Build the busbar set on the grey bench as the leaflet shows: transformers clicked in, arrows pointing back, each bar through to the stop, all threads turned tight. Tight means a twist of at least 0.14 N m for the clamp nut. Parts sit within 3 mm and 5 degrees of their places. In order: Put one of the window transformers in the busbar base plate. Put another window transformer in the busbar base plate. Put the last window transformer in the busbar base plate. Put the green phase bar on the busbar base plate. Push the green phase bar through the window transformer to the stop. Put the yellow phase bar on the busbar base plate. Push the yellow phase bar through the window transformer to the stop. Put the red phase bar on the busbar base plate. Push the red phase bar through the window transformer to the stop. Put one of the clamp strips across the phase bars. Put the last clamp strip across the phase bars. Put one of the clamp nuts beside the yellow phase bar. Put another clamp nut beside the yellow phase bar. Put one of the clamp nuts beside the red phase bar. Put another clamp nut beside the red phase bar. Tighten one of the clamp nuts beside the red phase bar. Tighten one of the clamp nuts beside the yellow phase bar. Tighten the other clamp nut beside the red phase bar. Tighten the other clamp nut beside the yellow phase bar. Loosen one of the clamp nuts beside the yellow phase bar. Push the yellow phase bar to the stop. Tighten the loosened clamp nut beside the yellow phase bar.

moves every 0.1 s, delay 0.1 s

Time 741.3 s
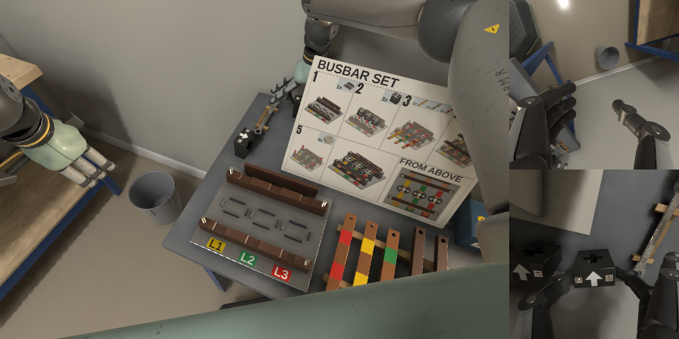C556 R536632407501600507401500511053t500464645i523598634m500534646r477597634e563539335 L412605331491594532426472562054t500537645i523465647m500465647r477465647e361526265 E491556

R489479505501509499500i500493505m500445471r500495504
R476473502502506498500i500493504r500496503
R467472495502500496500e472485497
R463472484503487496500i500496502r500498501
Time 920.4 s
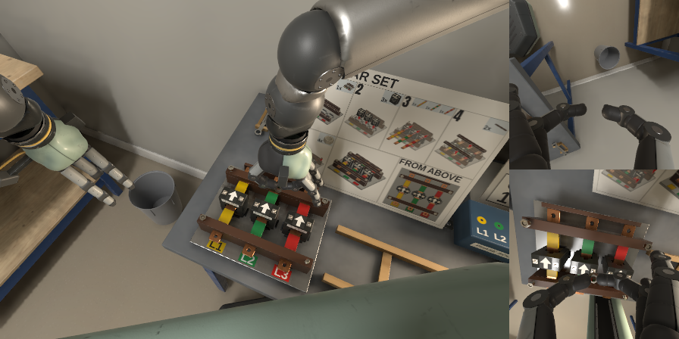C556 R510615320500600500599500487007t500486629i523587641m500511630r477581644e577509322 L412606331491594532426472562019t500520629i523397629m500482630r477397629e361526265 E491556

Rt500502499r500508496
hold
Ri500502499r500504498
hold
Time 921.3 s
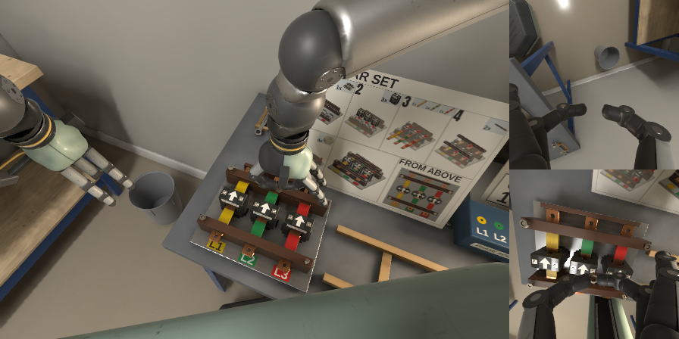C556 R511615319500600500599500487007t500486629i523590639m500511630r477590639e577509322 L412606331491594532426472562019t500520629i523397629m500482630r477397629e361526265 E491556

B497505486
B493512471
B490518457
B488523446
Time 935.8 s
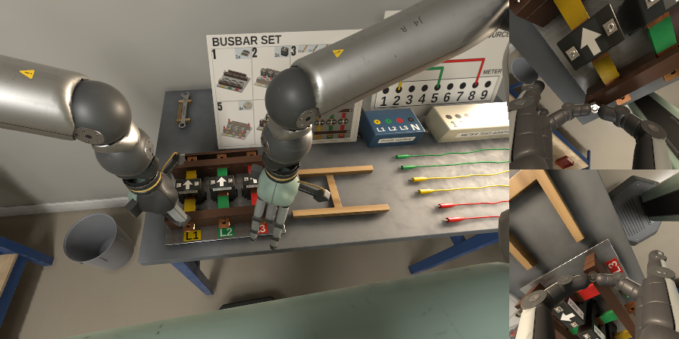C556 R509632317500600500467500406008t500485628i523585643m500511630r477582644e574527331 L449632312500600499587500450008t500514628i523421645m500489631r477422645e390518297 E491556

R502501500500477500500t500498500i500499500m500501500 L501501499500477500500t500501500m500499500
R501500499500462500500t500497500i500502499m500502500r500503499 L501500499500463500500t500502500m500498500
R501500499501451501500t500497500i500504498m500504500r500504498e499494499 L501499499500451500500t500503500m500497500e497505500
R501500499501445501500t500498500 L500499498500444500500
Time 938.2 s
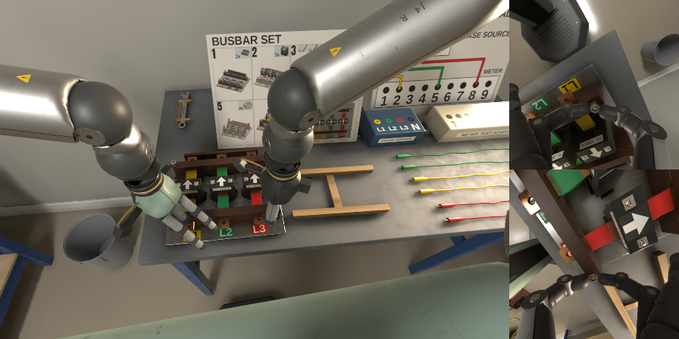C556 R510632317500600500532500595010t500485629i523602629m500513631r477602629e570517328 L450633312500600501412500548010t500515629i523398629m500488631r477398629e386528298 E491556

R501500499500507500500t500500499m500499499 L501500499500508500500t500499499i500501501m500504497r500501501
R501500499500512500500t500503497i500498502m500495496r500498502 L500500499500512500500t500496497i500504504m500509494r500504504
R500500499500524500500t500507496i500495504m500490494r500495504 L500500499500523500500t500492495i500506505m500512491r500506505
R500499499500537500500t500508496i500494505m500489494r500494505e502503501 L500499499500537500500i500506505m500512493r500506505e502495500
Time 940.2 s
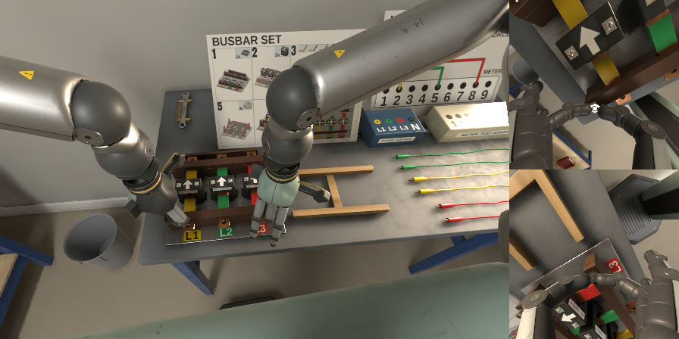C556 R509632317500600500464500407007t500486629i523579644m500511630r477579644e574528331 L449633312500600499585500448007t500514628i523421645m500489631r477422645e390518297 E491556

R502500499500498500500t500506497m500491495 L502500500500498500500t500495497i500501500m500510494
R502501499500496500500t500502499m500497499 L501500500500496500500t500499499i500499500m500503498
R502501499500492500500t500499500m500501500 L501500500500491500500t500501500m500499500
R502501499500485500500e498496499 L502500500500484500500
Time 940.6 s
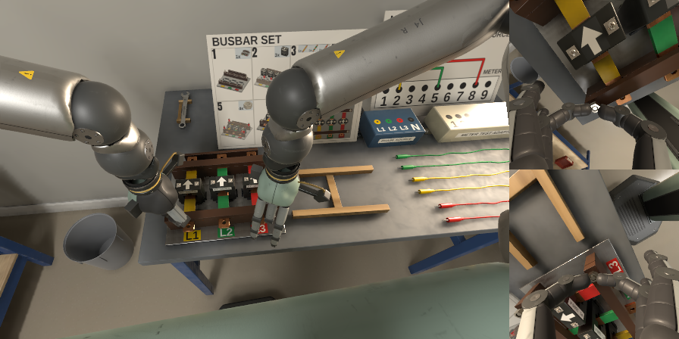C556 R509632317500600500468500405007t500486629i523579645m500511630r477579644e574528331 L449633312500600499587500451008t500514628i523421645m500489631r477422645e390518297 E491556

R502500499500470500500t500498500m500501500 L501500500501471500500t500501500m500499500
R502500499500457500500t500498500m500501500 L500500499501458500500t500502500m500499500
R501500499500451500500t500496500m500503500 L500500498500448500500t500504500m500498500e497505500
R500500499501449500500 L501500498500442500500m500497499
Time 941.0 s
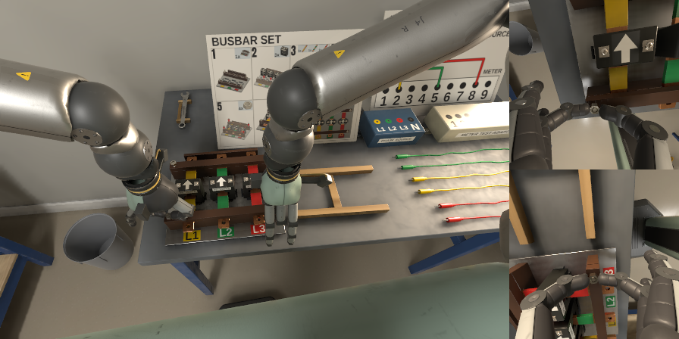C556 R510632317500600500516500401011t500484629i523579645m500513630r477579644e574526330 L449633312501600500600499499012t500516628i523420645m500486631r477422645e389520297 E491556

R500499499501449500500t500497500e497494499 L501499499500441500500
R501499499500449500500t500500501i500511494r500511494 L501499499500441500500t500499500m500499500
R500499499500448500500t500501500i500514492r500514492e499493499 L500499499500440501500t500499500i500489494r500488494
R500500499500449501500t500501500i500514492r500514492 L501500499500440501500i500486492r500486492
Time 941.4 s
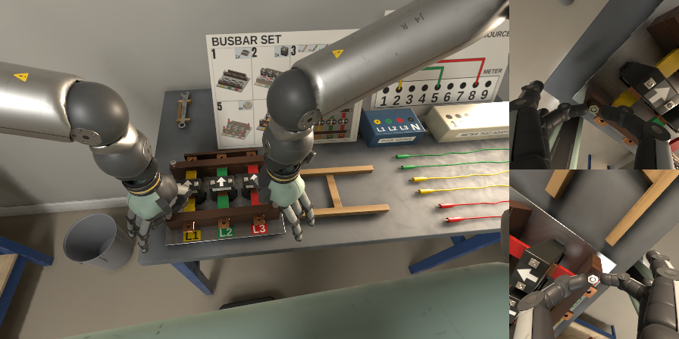C556 R510632317501600500586500448016t500482629i523587640m500515630r477587640e572523330 L450633312501600500555500583016t500518628i523418644m500484631r477420644e387524297 E491556

R501500499501449501500i500512492r500512492 L501500499501440500500t500500501i500487492r500486492e499505501
R501499500501449500500i500510492r500510492 L501499499501441500500i500490492r500487491
R500499500501448500500e496492498 L501499499500440500500i500491493r500489492
R500499499500449500500 L501499499500440500500i500492493r500492494
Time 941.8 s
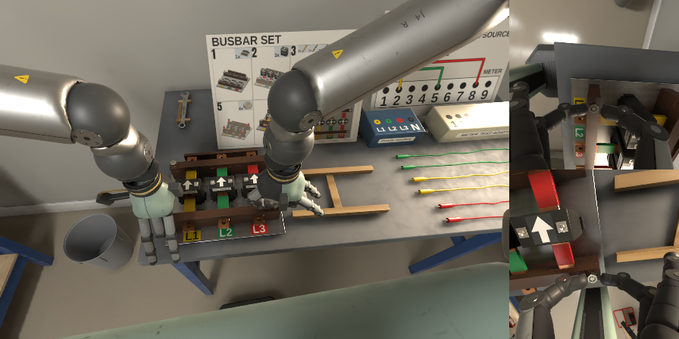C556 R510632317500600501597500523016t500482629i523600631m500515630r477600631e571520329 L450633312500600500469500595016t500518629i523403634m500484631r477402633e386526297 E491556

R500499499500449500500i500502498r500502498 L501499499500440500500e499504501
R500499500500449500500i500502499r500502499 L500500499500444500500r500498498
R500500499500448501500 L500500499500465500500i500496496
R500500499501452501500e498494498 L500499499500487500500i500496496
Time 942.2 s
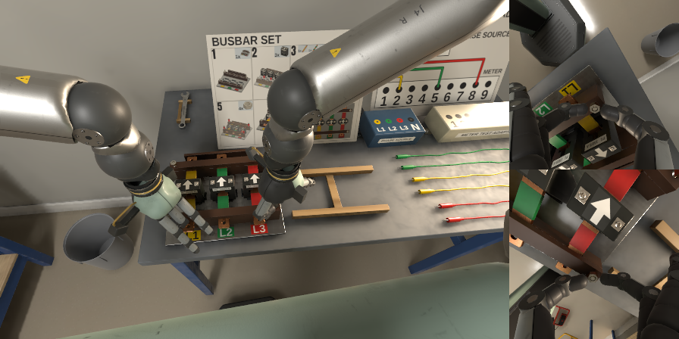C556 R510632317500600500562500578016t500482629i523603629m500515630r477603629e570518328 L450633312500600501414500552016t500518629i523402633m500484631r477399631e386528298 E491556

R501499499501470500500 Lr500497497
R500499499500489500500 L501499499
hold
hold
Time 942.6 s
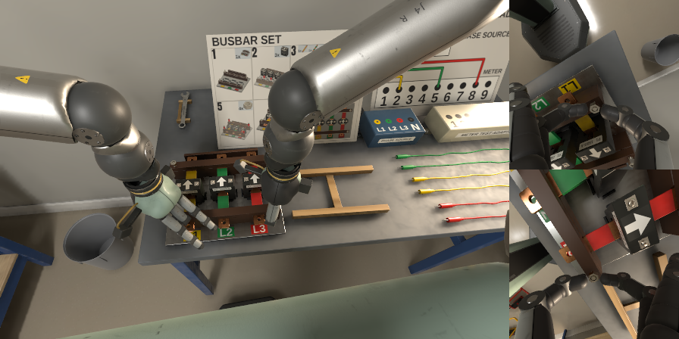C556 R510632317500600500530500595016t500482629i523603629m500515630r477603629e570517328 L450633312500600500412500548016t500518629i523402633m500484631r477399631e386528298 E491556

Li500496496
hold
Rt500503500m500497500 Lt500496500m500504500r500498498
R501499499500501500500t500505500m500495500 L500499499500501500500t500495500m500505500
R501499499500503500500m500495500 L500499499500503500500t500495500m500505500
R500499499500504500500t500501500m500495500 L500499499500504501500t500501500m500506500
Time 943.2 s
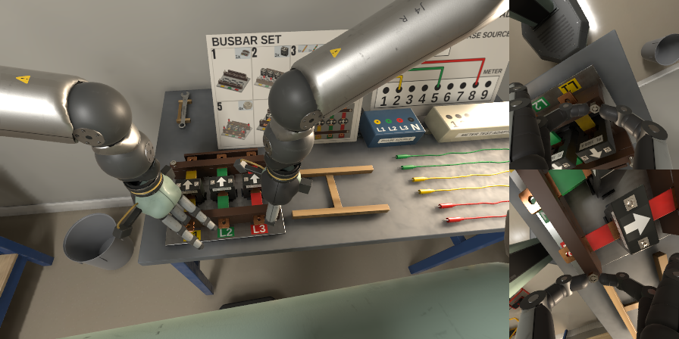C556 R510632317500600500531500595010t500485629i523603629m500512631r477603629e570517328 L450633312500600500413500549010t500515629i523402633m500487631r477400631e386528297 E491556

R500500499500507500500t500500499m500498499 L501500499500507501500t500499499i500496496m500504498r500498498
R501500499500512500500t500503497i500498502m500493495r500498502 L501500499500512500500t500496496i500498499m500508494r500501500
R500500499500522500500t500507496i500494505m500489493r500494505 L500500499500522500500t500492495i500502501m500512492r500504503
R500499499500536500500i500492506m500489493r500492506 L499499499500536500500i500505504r500505504e501495499
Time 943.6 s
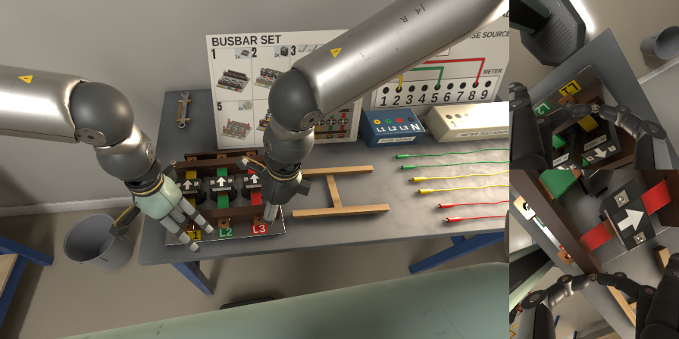C556 R510632317500600500541500591008t500485628i523602630m500511630r477602630e570517328 L450633312500600500419500558008t500515629i523402633m500489631r477401633e386528298 E491556

R500499499500547500500t500508496i500493505m500488493r500493505 L499499499500547500500t500492496i500506505m500513493r500504503
R500500499500554499500i500494505r500494505e501506503 L500500499500554500500i500507505r500503502
R500500499500558499500i500493504r500493504 L499500499500558500500m500513492r500502501
R500500499500560500500t500508496i500493504r500493504e502506502 L499500499500559500500i500504503r500501500e502494499
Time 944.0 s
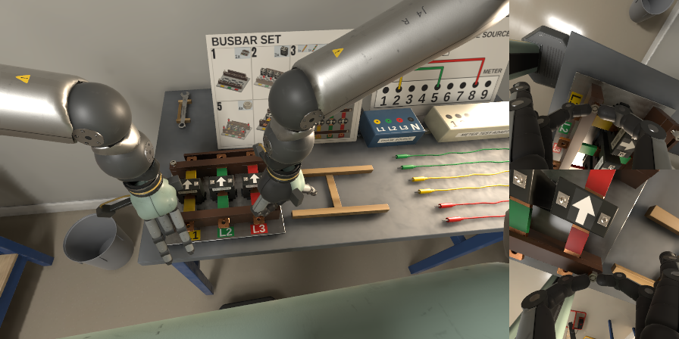C556 R510632317500600500588500547007t500485628i523594636m500510630r477594636e571520329 L450633312500600500471500596007t500514628i523408638m500489631r477410639e386526298 E491556

R501500499500559500500i500496503r500496503 L499500500500559500500i500505503
R501500500499559500500 L499500500499559500500e503494500
R501500500499560500500 L500500500499560500500i500501501
R501500500500560500500e501506501 L500500500500560500500i500502501
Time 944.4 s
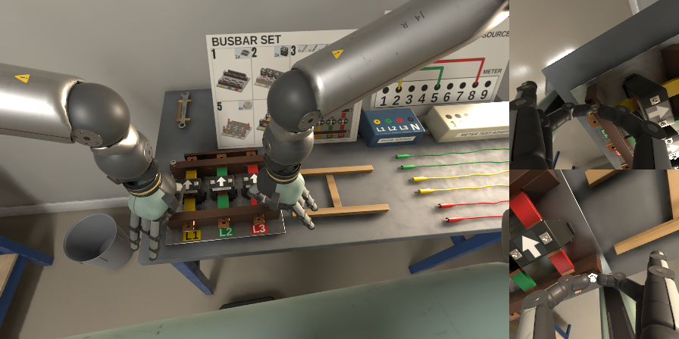C556 R510632317500600500587500451007t500486629i523587641m500510630r477587641e573524330 L450633312501600500564500576007t500514628i523415642m500489631r477416643e388523298 E491556

R501500500500559499500 L500500500500559500500e503494500
R501500500499560499500 L500500500500559500500i500501500
R501500500499560500500 L500500500500560500500i500501500e504493500
R502500499500559500500 L501499500500559500500i500502501
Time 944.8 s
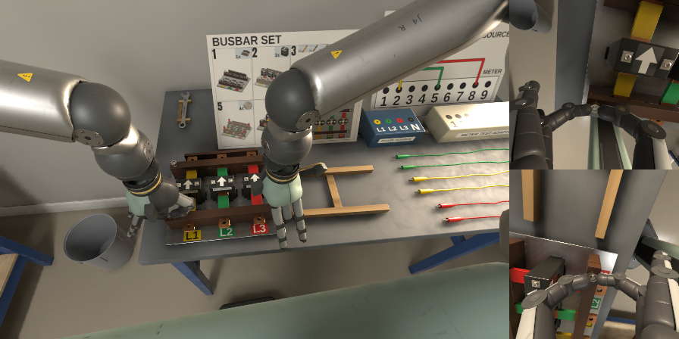C556 R510632317500600500517500401007t500486629i523589640m500511630r477589640e573526331 L450633312500600500600500498007t500514628i523416643m500489631r477416643e389520297 E491556

R502500499500545500500 L501499500500545500500i500504502
R502500499500523500500 L501500500500523500500
L501499500500506500500
hold
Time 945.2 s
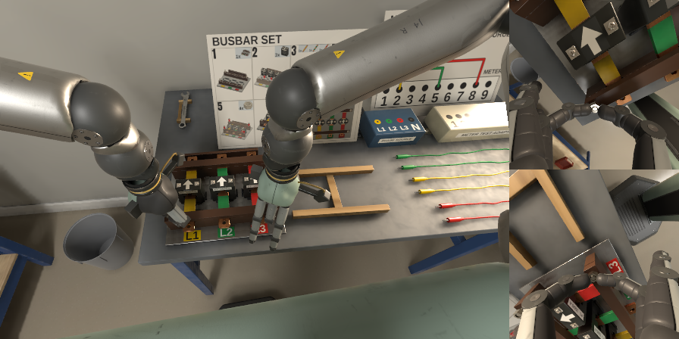C556 R509632317500600500464500407007t500486629i523589640m500511630r477589640e574528331 L449633312500600500585500448007t500514628i523419644m500489631r477416643e390519297 E491556

hold
R503500499500498500500t500504498m500493497 L501500500500498500500t500496498m500507496r500498499
R503500499500496500500t500501500m500499500 L501500500500496500500t500500499m500501500r500499500
R503501499500492500500t500499500m500501500e499497499 L501500500500492500500t500501500m500499500
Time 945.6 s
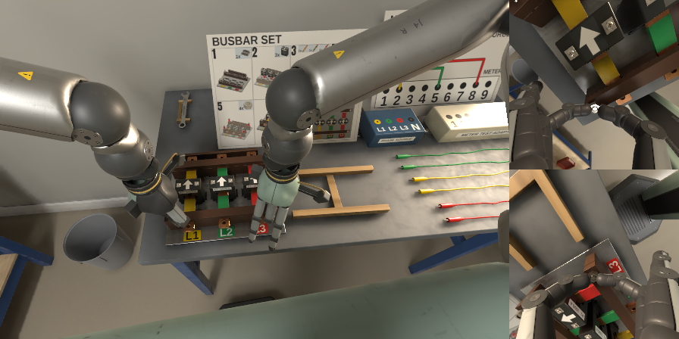C556 R509632317500600500465500406007t500486629i523589640m500511630r477589640e574528331 L449633312500600499586499448007t500514628i523420644m500489631r477416643e390519297 E491556

R502501499500485500500 L501500500500485500500t500501500
R502500499500470500500t500498500m500501500 L501500499500471500500t500501500m500499499r500501500e500502501
R501500499500457500500t500498500m500501500 L501500499501457501500t500502500i500498499m500498499r500499500
R501500499500451500500t500496500m500503500 L500500498501448501500t500504501i500496498m500496500r500498499
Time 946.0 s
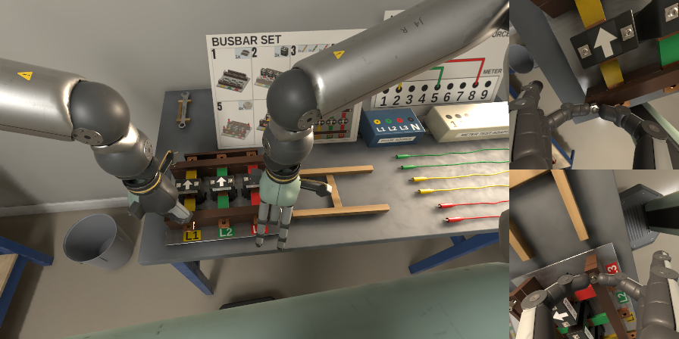C556 R510632317500600500490500401010t500485628i523589640m500512630r477589640e574526331 L449633312501600499596499472010t500515628i523420644m500487631r477416643e389520297 E491556

R501500499500449500500 L500500498500442500500t500504500r500499500
R500499499501448500500t500497500e497493498 L501499499500440500500t500502500r500498499e497506501
R500499499501448500500t500500501i500505496r500505496 L501499499500440500500t500499500i500490494r500491494
R500499499500449501500t500501500i500509493r500509493 L501499498501440500500i500488492m500501500r500489492e497505500
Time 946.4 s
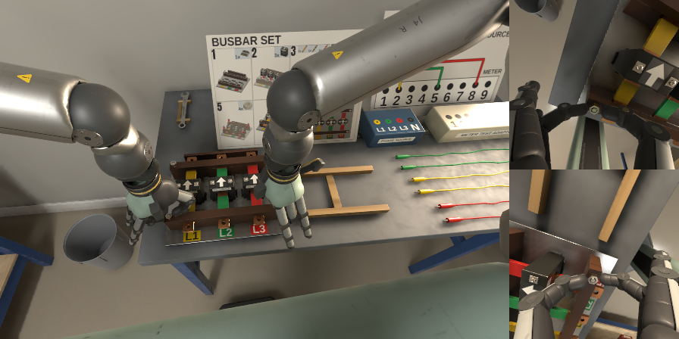C556 R510632317501600500560500420016t500482628i523589640m500515630r477589640e573525330 L449633312500600500586500551017t500519628i523416643m500484631r477414642e388523297 E491556

R501500499500449501500i500507495r500507495 L500499498500439500500i500486490m500501500r500493495
R501500500501449500500t500501500i500507495r500507495e496492498 L501499499500440500500i500490492r500491493
R500499500501448500500i500504497r500504497 L501500500500440501500i500493494
R500499499500449500500i500504496r500504496 L500500499500441501500r500493494e500503502
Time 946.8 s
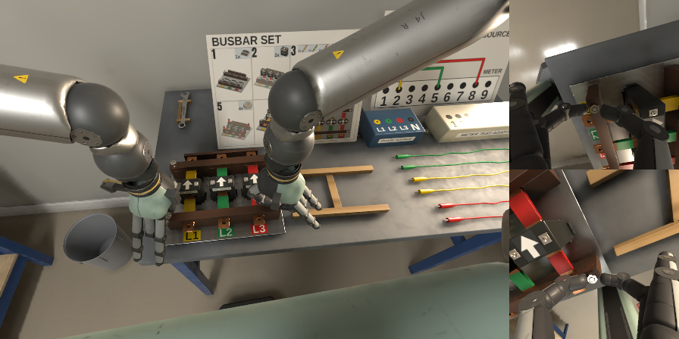C556 R510632317500600500599500484016t500482629i523595636m500515630r477595636e572522329 L450633311501600500513500599015t500517628i523402633m500484631r477405636e386525297 E491556

R500499499500449500500i500504496r500504496 L501499499500441500500
R500499500501448501500 L502499500501440500500i500499499
R500499499501448501500r500508493e498494498 L501499500501444500500r500498498
R501500499500449500500 L500500499500465500500
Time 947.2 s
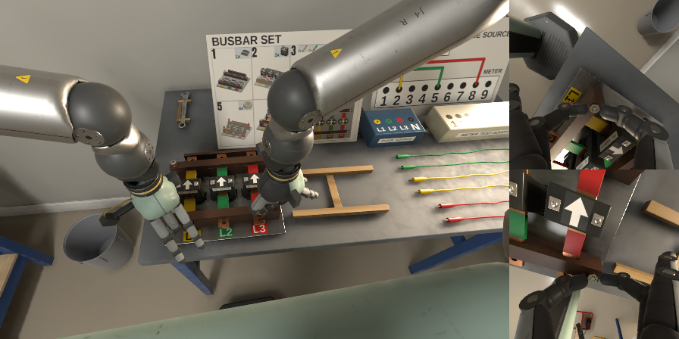C556 R510632317500600500582500557015t500483629i523596635m500515630r477596635e571519329 L450633312500600500431500573015t500517629i523398630m500484631r477399631e386527298 E491556

R500500499500452500500 L500499499500487500500r500498498
R500499499500470500500i500505496
Rr500502498 Lr500497497
hold
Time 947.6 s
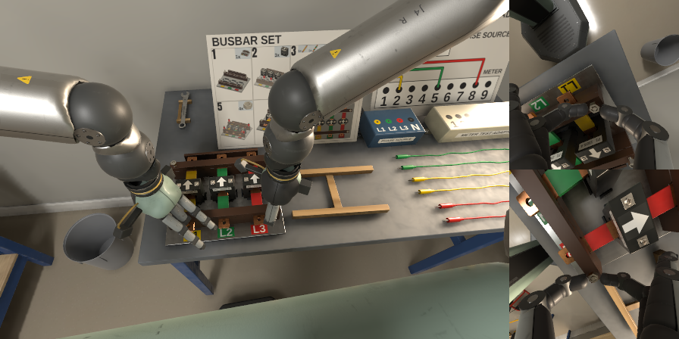C556 R510632317500600500531500595015t500483629i523596635m500515630r477601630e570517328 L450633312500600501412500547015t500517629i523398629m500484631r477400631e386529298 E491556

Ri500504496r500502498
Rt500502500i500503497m500498500r500502498 Lt500499500m500502500r500498498
R500500500t500505500m500495500r500502498 L501500499500501500500t500495500m500505500
R500500500500502500500 L501500499500502500500m500505500
R500499499500504500500t500499500m500495500 L500499499500503500500m500505500
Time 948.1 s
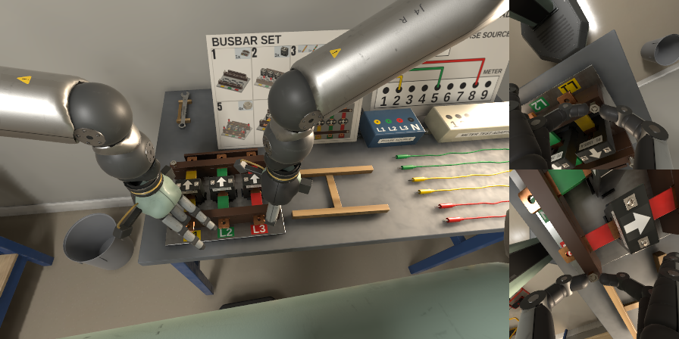C556 R510632317500600500530500595012t500484629i523599632m500514630r477601631e570517328 L450633312500600500412500548012t500516629i523398629m500486631r477400632e386529298 E491556

R500499499501505500500t500500499m500499500 L500499499500505500500t500500499m500502498
R500500499500509500500t500503498i500502498m500495497r500501499 L501500498500509500500t500497497i500503503m500507495r500499499
R501500499500516500500t500507497i500499501m500491494r500498502 L501500498500516500500t500494496i500506505m500512492r500503502e503498501
R501500499500529500500t500508496i500495504m500488492r500495504e503502501 L500499499500529500500t500493496i500506505m500512493r500506505
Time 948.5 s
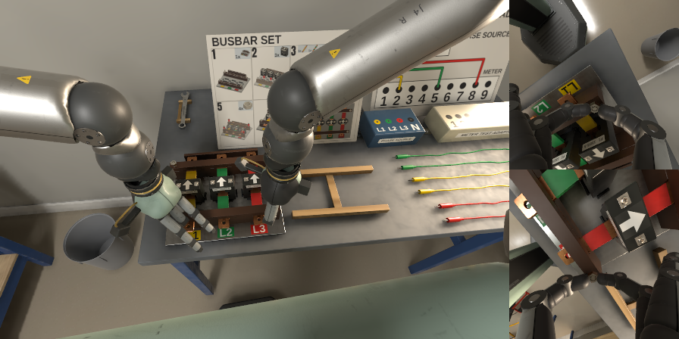C556 R510632317500600500542500591008t500485628i523599633m500511630r477600632e570518328 L450633312500600500418500558008t500514628i523399631m500489630r477401632e386528298 E491556

R501500499500542500500t500507496i500494504m500490494r500494505 L500499499500542500500t500492496i500506505m500512494r500506504
R501500499500551500500t500508496i500494504m500488494r500494505 L500499499500551500500i500506505r500504503e503496500
R501500499500556500500i500494504m500488493r500494504 L500500499500556500500i500507505m500513493r500503502
R501500499499559500500i500493504e502506502 L500500499500559500500i500507505r500505503e503494499
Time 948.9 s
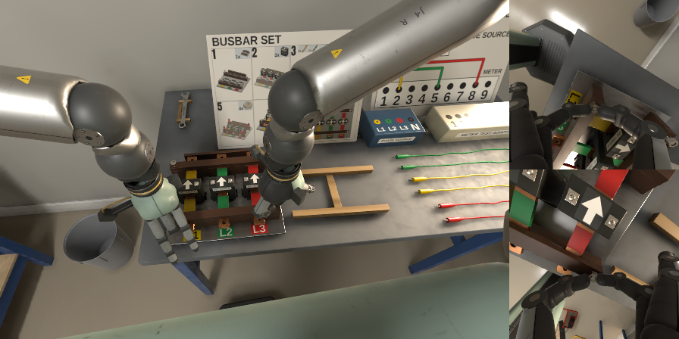C556 R510632317500600500583500556007t500485628i523592637m500511630r477594637e571520329 L450633312500600500460500592007t500514628i523405636m500489630r477408638e386527298 E491556

R500500499499559500500i500493504r500496503 L500500499500560500500r500503502
R500500499500560499500i500493504r500495503 L500500500500560500500i500504502r500503502
R501500499500560499500i500493504e501507502 L500500500500559500500i500502501r500503502e503494500
R501500499500560500500r500499501 L500500500500560500500i500502501r500502501
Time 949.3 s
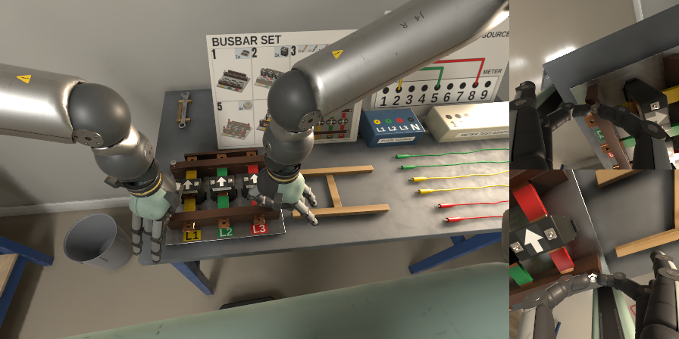C556 R510632317500600500596500472007t500486629i523585642m500510630r477588640e572523330 L450633312500600500546500589007t500514628i523412641m500489630r477412641e387524298 E491556

R501500499499559500500r500498501 L500500500500559500500i500504502
R501500500499559500500e503506501 L500500500500559500500e503494500
R501500500500559500500i500499500r500499500 L500500500500559500500r500502501
R501500499500559500500r500499500 L500500500500559500500i500503501r500503501
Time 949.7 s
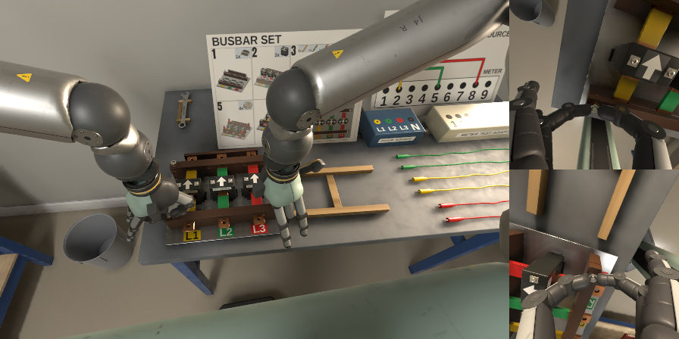C556 R510632317500600500538500408007t500486629i523580645m500511630r477584643e573525330 L449633312500600500598500520007t500514628i523416643m500489630r477414642e388521297 E491556

R501500499499554500500i500499500r500498501e502506501 L501500500500554500500e504494501
R502500499499535500500i500499500r500496502 L501500500500535500500i500503501r500503501
R502500499500513500500 L501500500500513500500i500503501r500504502
hold
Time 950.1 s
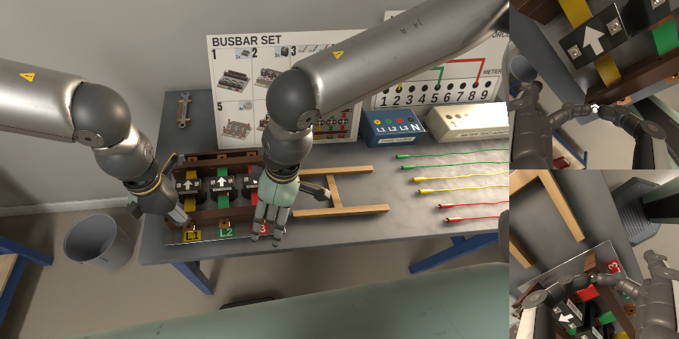C556 R509632317500600500466500406007t500486629i523578645m500511630r477582643e574528331 L449633312500600500586500449007t500514628i523420644m500489630r477418643e390519297 E491556

hold
R502500499500498500500t500506497m500490495r500499500 L501500500500498500500t500494497m500510495
R502501499500496500500t500502499m500496498 L501500500500496500500t500498499m500504499r500499500
R502501499500491500500t500499500m500501500r500501500 L501500500500491500500t500501500i500499500m500499500r500499499
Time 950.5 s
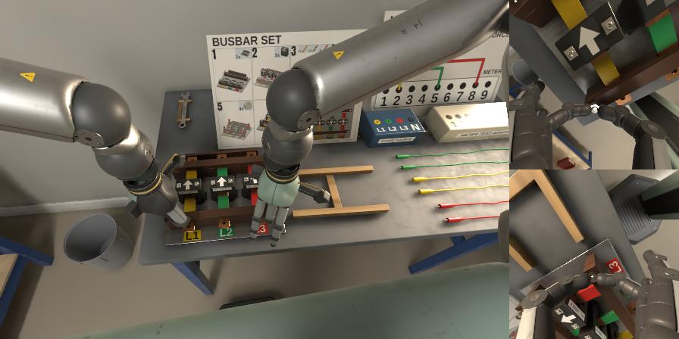C556 R509632317500600500465500406007t500486629i523578645m500511630r477580644e574528331 L449633312500600500585500448007t500514628i523422645m500489630r477421645e390519297 E491556

R502501499500484500500 L501500500500484500500
R502500499500471500500t500498500m500501500 L501500500500471500500t500501500
R501500499500458500500m500501500 L501500499500457500500t500502500m500499500
R501500499501451500500t500496500m500503500e496493499 L500500498500448500500t500503500m500498500e499505500
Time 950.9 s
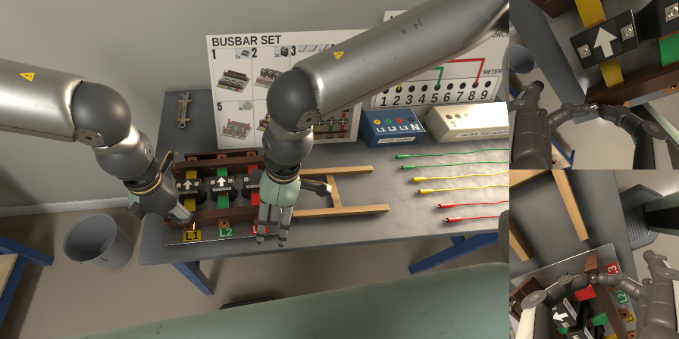C556 R510632317500600500490500401010t500485629i523578645m500512631r477581644e574527331 L449633312500600500596499471010t500515628i523421645m500487631r477420644e389520297 E491556

R500499499501449500500 L500500498500443500500t500503500m500498500
R500499499501448500500t500497500 L501499498501440501500t500502500m500498499
R500500499500449500500t500500501i500510495r500509495e498495499 L501499498501440501500t500501500i500499499r500498500
R501499499500449500500t500501500i500514492r500511493 L501499499500440500500t500499500i500488493m500499500r500488494
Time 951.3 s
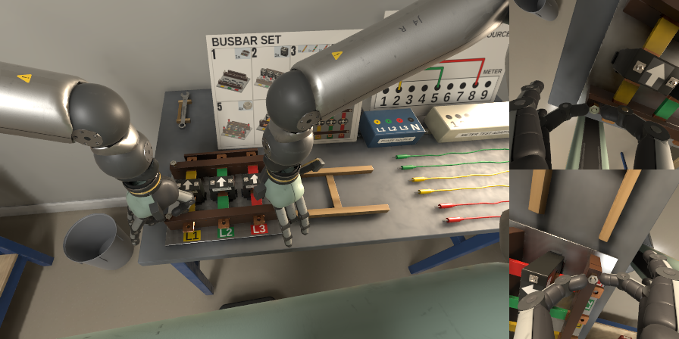C556 R510632317501600500568500426016t500481629i523578645m500515631r477581644e572524330 L450633312500600500579500561015t500518628i523421645m500485630r477420644e388523297 E491556

R501499500500449501500i500514492r500510493 L500500499500441500500i500486492r500484490e499506501
R500500499500448501500t500501500i500512492r500512491 L501500499500440500500i500486492r500485489
R500500499501449500500i500509494r500511492e497493499 L501499499500440500500i500489492r500490492
R500499499501449500500i500507495 L501499500500440500500i500491493r500493494
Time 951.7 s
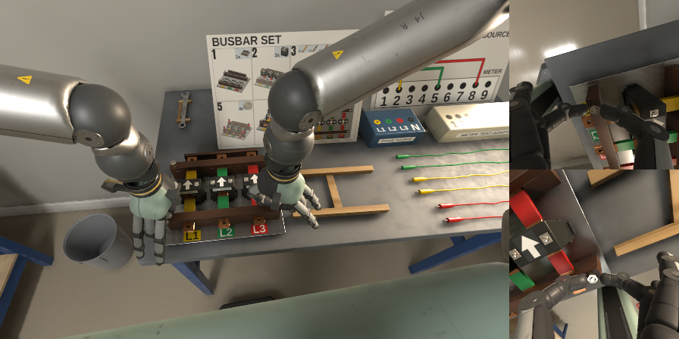C556 R510633317500600500599500485015t500482629i523593636m500515631r477593636e572523330 L450633311500600500513500599015t500517628i523407637m500484630r477406636e387525297 E491556

R500499500500449500500 L501499500500441501500r500495496e500503502
R500499500500448500500i500502498 L501499499500440501500i500496496
R501499500501448501500i500502498r500501499e499494498 L501500499500444501500i500498498
R501499499501449501500 L500500499501464500500
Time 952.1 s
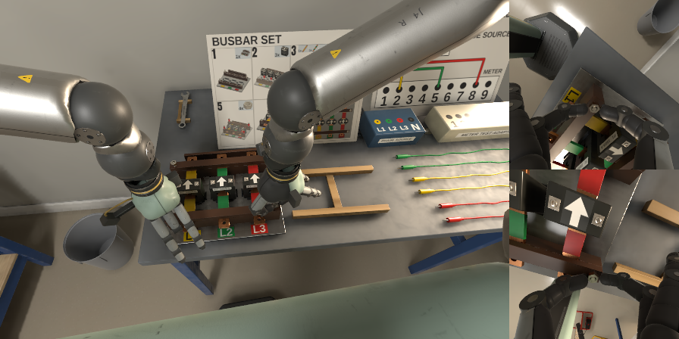C556 R510632317500600500582500557015t500483629i523600631m500515631r477601631e571520329 L450633312500600500431500573015t500517628i523399630m500484630r477398629e386527298 E491556

R500500499500453500500
R500500499500470500500r500502498 L500499499500498500500
R500499499500489500500
L501499499
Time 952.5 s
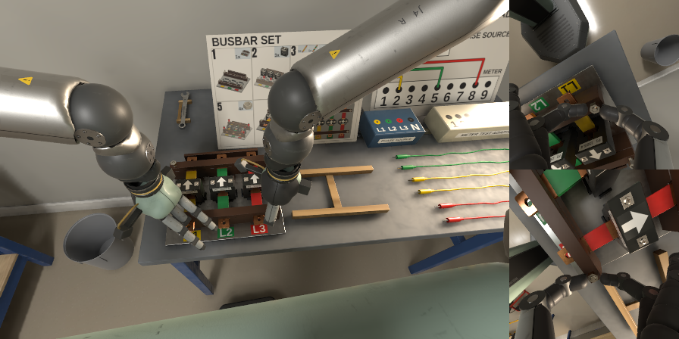C556 R510633317500600500531500595015t500483629i523602630m500515631r477600631e570518328 L450633312500600500412500547015t500517628i523398629m500484630r477397629e386529298 E491556

R500499499500500500500r500503497
Ri500501499
Rt500502500m500498500r500502498 Lt500499500m500502500
R500500499500501500500t500505500m500495500 L500500499500501500500t500496500m500505500
R500500499500502500500 L500500499500502500500
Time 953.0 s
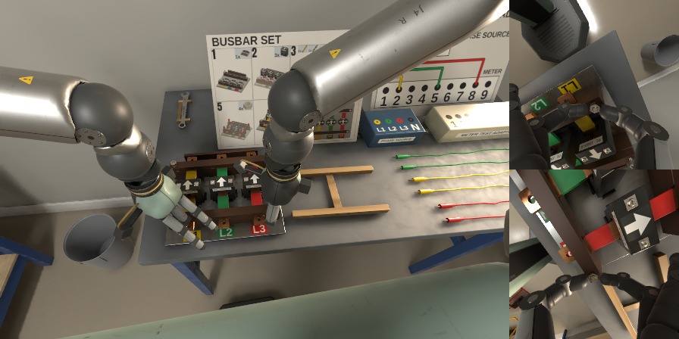C556 R510632317500600500530500595013t500483629i523602629m500514631r477600631e570518328 L450633312500600500412500548014t500516628i523398629m500485630r477397629e386529298 E491556

R501500499500503500500t500502500m500495500 L500499499500503500500t500496501m500505500
R501500499500505500500t500500499m500498498 L501499499500505500500t500501500m500502499
R501500500500510500500t500503497i500497503m500493495r500500499e500500500 L501500499500509500500t500498498i500503503m500507496r500504503
R501500499500516500500t500507496i500494505m500489493r500497502 L500500499500516500500t500494496i500506505m500511493r500506505
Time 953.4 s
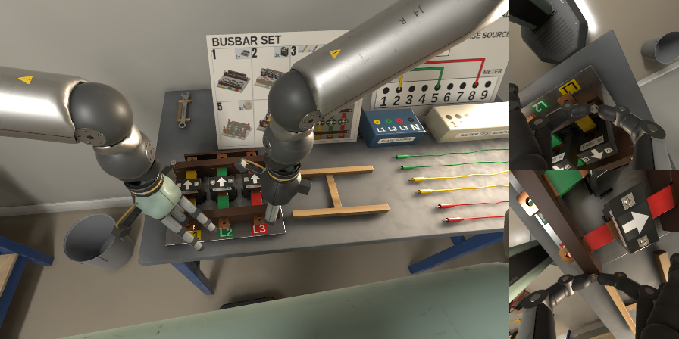C556 R510632317500600500534500594009t500485629i523603629m500512631r477600632e570518328 L450633312500600500414500552009t500514629i523398629m500488631r477397629e386529298 E491556

R500499499500529500500t500507496i500494505m500489494r500495504 L500499499500529500500t500493496i500506505m500512493r500506505e500495499
R500499499500542500500t500508496i500494505m500488494r500495504 L500499499500542500500t500492496i500506505m500512493r500506505
R500500499500551500500i500494505r500497502e502506502 L500499499500552500500i500506505r500506505
R500500499500557500500i500493505r500498502 L500500499500557500500i500507505m500513493r500507505
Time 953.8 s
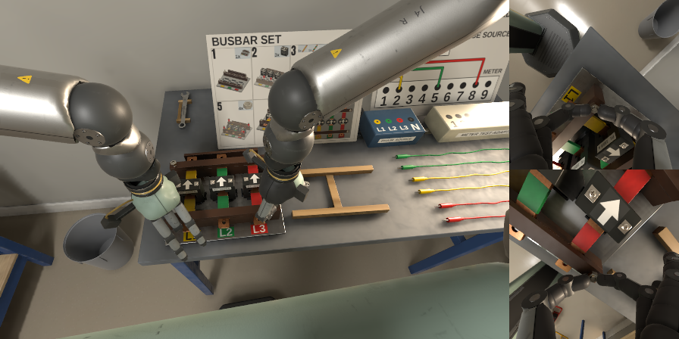C556 R510632317500600500570500572007t500485629i523597634m500511630r477592638e571519329 L450633312500600500442500582007t500514628i523404634m500489630r477404634e386527298 E491556

R500500499500559500500i500493505r500498501 L500500499500558500500i500507505r500507504e502494500
R500500499499559499500t500508495i500493504r500498501 L500500499500559500500i500505504r500507504
R500500499499559499500i500493504e501506502 L500500499500559500500i500505503r500507504e503494500
R501500500500559500500 L500500499500560500500i500501501r500507504
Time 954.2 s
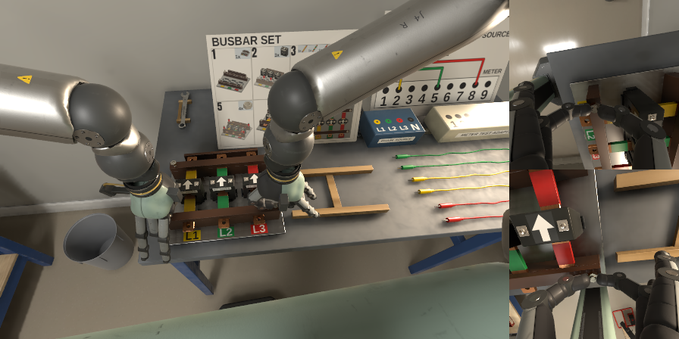C556 R510632317500600500598500482007t500486629i523587641m500511630r477586642e572523330 L450633312500600500536500593007t500514628i523411640m500489630r477413640e387524298 E491556

R501500500500558500500i500494503 L500500500500559500500i500499499r500507504
R501500500500559500500e502506502 L500500500500559500500e503494500
R501500500500560499500 L500500500500559500500
R501500499499560499500i500496502 L500500500500559500500
